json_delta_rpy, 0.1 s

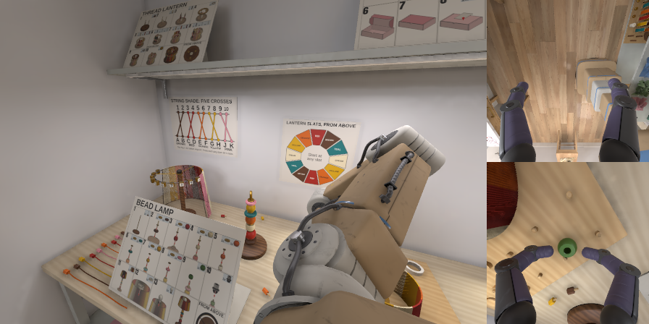R 18 -561 24, 0 1 -100, 71 70 0, 41, tips 0 -29 130, 0 28 131. L 435 362 296, 0 0 -100, 0 -100 0, 126, tips 0 75 146, 0 -74 147. Base. Head -69 19. Camera 54 -88 594, 34 -88 -33, -93 -36 0

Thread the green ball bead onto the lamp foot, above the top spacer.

{"right": {"position": {"x": -0.2, "y": -0.1, "z": -4.0}, "grip": 0.33}}
